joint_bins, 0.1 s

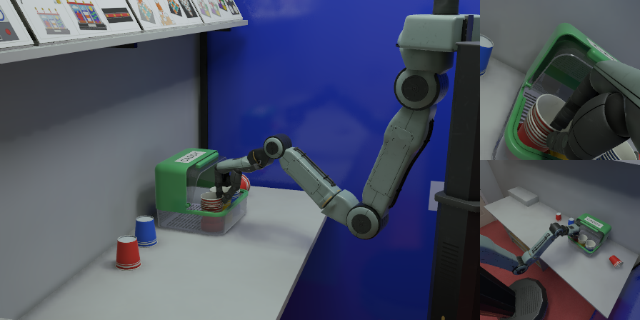R joints -18 12 115 3 -74 0, 638 217 116, 25 13 -96, 90 32 28, 0, tips 19 43 148, 23 60 150, 8 54 76, -14 52 67. Torso joints 652. Base. Camera -827 1387 742, 74 -63 -26, -65 -76 1

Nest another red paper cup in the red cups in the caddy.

128 130 130 128 124 128 25 128 125 128 127 133 128 128 128 130 128 126 131 128 128 128 128
